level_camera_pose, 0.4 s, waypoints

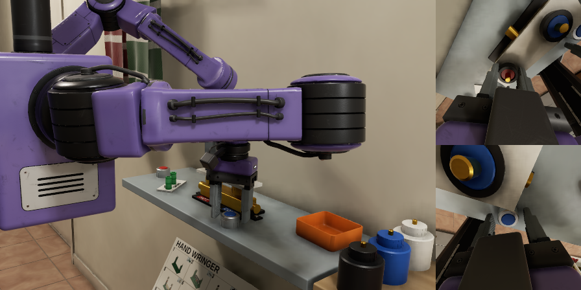R 36 320 824, 0 100 1, 93 0 -37, 56. L 0 255 985, 0 100 0, -37 0 -93, 37. Base. Camera 347, 1 21 98, 100 -3 0
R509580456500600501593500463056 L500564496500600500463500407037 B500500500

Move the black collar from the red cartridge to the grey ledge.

R510567459500600501581500441056 L499550497500600500463500407027
